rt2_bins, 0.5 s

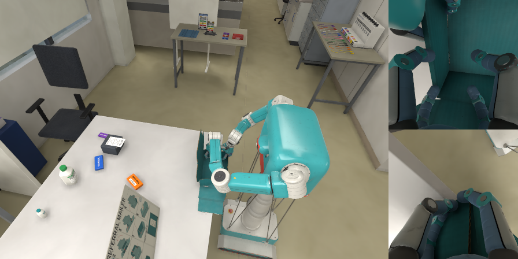R 327 -123 902, 25 4 -97, -6 100 3, 8, tips 0 -1 119, 16 0 123, 0 20 127, -17 0 123. L 405 -74 968, 2 -22 -98, -73 66 -16, 66, tips 0 40 123, 40 0 123, 0 -39 123, -40 0 123. Base. Camera 379 832 2097, 12 -69 -71, -98 -19 2

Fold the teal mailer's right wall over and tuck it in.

0 128 128 128 129 128 129 255 128 128 128 128 128 128 128 128 128 128 128 128 129 128 134 128 128 128 118 128 128 128 128 128 128 128 128 128 128 128 128 128 128 128
